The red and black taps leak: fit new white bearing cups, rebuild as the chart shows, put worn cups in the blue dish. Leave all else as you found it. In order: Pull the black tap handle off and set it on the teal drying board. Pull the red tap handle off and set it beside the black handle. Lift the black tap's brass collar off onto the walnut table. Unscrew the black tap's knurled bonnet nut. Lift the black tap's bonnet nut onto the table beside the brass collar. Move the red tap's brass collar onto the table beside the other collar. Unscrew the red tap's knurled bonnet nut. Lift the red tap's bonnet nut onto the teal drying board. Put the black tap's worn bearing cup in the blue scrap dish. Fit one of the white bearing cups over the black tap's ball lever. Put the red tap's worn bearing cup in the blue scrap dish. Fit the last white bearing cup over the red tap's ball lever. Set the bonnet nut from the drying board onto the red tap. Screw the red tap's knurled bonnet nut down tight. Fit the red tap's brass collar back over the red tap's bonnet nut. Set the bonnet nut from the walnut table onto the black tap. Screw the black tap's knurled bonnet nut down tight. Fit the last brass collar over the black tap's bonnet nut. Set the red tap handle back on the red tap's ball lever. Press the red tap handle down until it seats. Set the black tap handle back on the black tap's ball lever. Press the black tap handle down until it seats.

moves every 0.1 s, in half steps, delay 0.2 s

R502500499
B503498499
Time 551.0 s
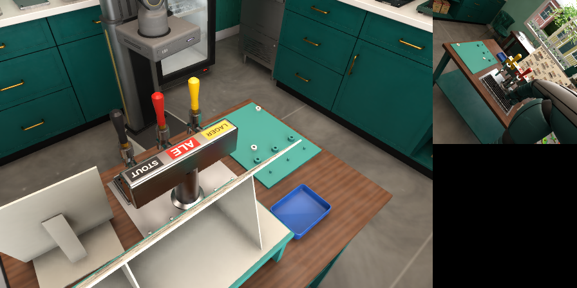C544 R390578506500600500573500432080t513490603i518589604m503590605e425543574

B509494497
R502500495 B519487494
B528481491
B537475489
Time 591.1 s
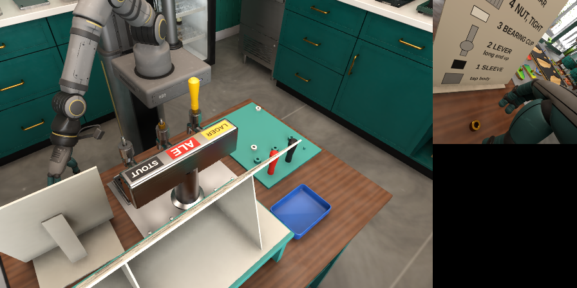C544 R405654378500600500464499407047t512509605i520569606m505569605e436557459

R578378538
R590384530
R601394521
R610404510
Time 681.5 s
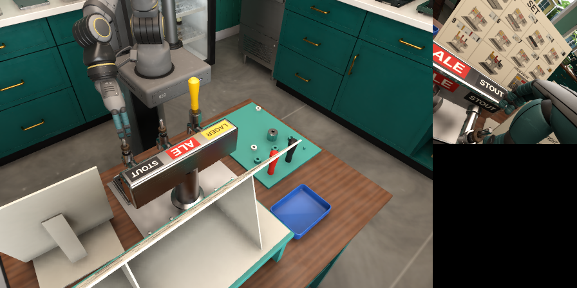C544 R445622384500600500533500406043t513511605i520567605m505567606e445545479

R500552500
R500532500
hold
hold
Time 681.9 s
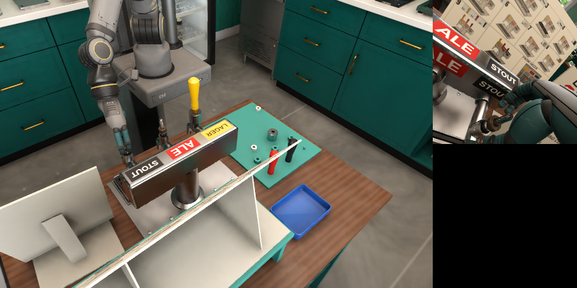C544 R444633384500600500532500405043t513511605i520567605m505567606e444547475

hold
hold
R502500495t500503500i500497500m500497500
R501498493500502500500t500505500i500495500m500494500
R501498493t500505500i500495500
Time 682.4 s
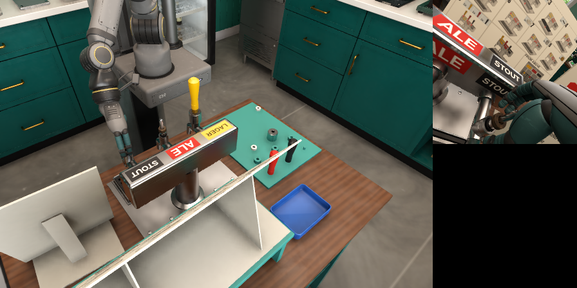C544 R444634384500600500532500405043t513511605i520567605m505567606e444547475

Rt500505500i500495500m500494500
Rt500505500i500494500m500494500
Rt500505500i500495500m500494500
Rt500505500i500494500m500494500
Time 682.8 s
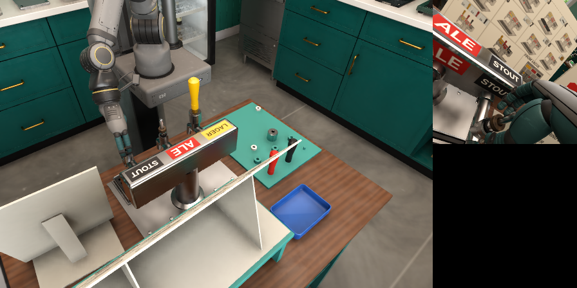C544 R444634384500600500532500405032t513517605i520561605m505561606e444547474

Rt500505500i500494500m500494500
Rt500505500i500494500m500494500
Rt500505500i500494500m500494500
Rt500506500i500494500m500494500
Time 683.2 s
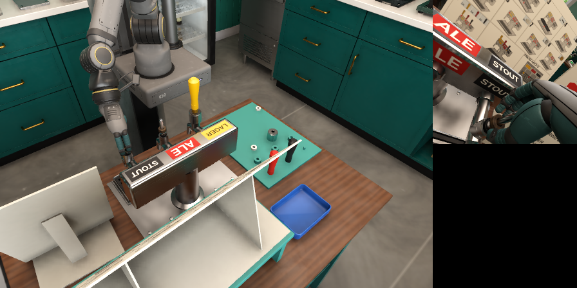C544 R444634384500600500532500405019t513522605i520554606m505554606e444547474

Rt500502499i500497499m500498499
Rt500507498m500497498
Rt501511496i499497498m500495497
hold
